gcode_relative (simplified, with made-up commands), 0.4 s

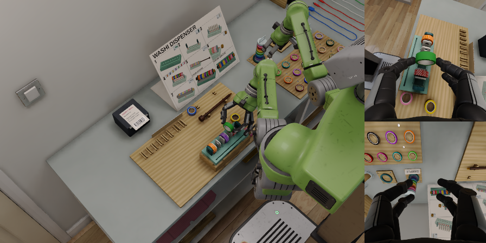R 541 -388 208, 28 0 -96, 0 100 0, 50, tips 18 -33 147, 18 33 147, -18 33 147, -18 -33 147. L 423 -9 149, 0 67 -75, 97 17 15, 37, tips 18 27 146, 18 -26 147, -18 -66 146, -18 46 147. Base. Camera -86 640 1462, 42 -33 -84, -68 -74 -5

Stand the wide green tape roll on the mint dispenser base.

T1 G91 G1 X0.0 Y0.0 Z0.0 A0.0 B0.0 C0.0 S50.3
T2 G91 G1 X-2.8 Y-1.8 Z-15.8 A0.9 B6.9 C-7.2 S22.2
